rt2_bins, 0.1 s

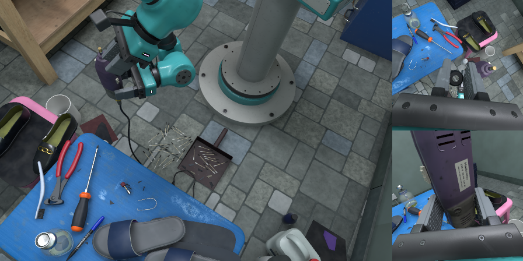R 721 -23 208, 94 -35 6, -35 -94 0, 53. L 739 53 403, 66 -27 -70, -39 -92 -1, 24. Camera 895 433 917, -32 -27 -91, -74 67 7

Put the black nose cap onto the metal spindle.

0 128 128 128 128 128 128 219 122 113 131 128 128 126 197
